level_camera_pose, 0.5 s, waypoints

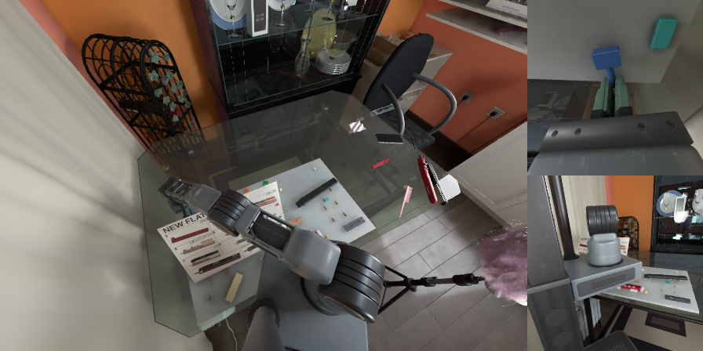R -350 791 328, 0 100 1, -79 0 -62, 6. Base. Head 12 58. Camera 831, 0 84 54, 100 0 0
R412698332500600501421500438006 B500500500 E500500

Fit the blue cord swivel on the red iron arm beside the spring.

R441663340500600500455500411001
